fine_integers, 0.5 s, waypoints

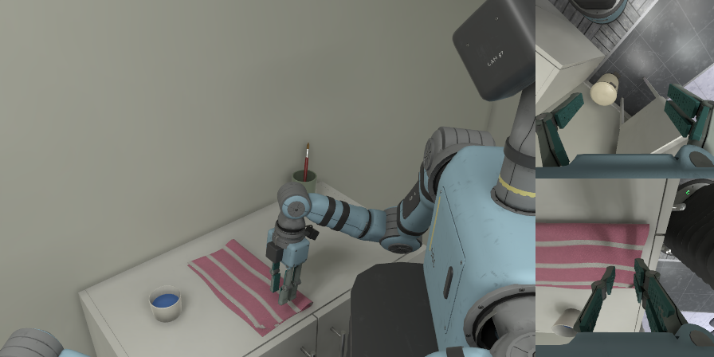R 337 -297 64, 10 9 -99, -74 68 -2, 30. L 552 212 195, 0 0 -100, 0 100 0, 120. Camera 246 520 871, 12 -84 -53, -99 -13 -2
33739,-29678,6422,-12135,27549,586,3022,55208,21183,19547,0,31415,3,12000

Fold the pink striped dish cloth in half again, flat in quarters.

33723,-29690,6031,-12078,27591,537,3022,55222,21163,19082,-3,31415,5,11999
